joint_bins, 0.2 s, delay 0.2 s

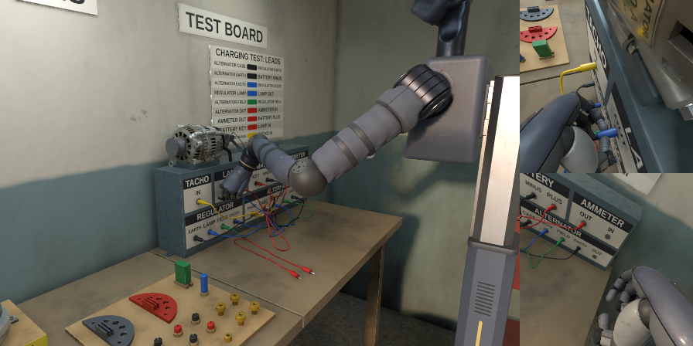R joints 35 99 -59 134 52 -35 61, 395 -331 240, 0 21 -98, 100 0 0, 8, tips 17 30 106, 18 64 108, 6 43 74, -10 40 66, -22 39 60. L joints 41 31 -41 86 22 -87 138, 654 264 167, 54 -36 -77, 1 -90 43, 0, tips 15 -37 105, 18 -58 108, 7 -45 63, -10 -43 56, -22 -42 51. Torso joints 811. Base. Camera -128 1115 496, 59 -78 -21, -80 -60 0

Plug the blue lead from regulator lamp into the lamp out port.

128 130 127 129 127 130 130 23 128 128 128 128 128 128 128 128 128 128 128 128 128 128 128 124 131 129 138 128 124 131 0 124 144 138 124 112 140 128 128 128 128 128 128 128 128 128 128 128 128 128
